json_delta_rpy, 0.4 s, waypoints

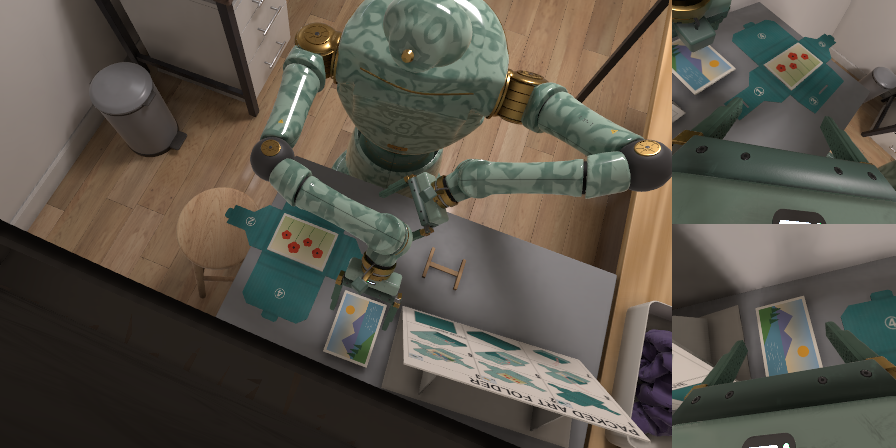R 687 6 90, 64 -7 -77, -11 -99 0, 110. L 458 24 115, 36 -68 -64, -89 -46 0, 110. Base. Camera 850 -17 1075, -33 -8 -94, -26 97 1

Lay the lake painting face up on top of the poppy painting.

{"right": {"position": {"x": 22.0, "y": 0.2, "z": -61.6}, "rotation": {"roll": -0.2, "pitch": 0.2, "yaw": 1.2}}, "left": {"position": {"x": 0.2, "y": 0.0, "z": -0.2}}, "base": {"forward": 0.0, "left": 0.1, "turn_left": 0.0}}
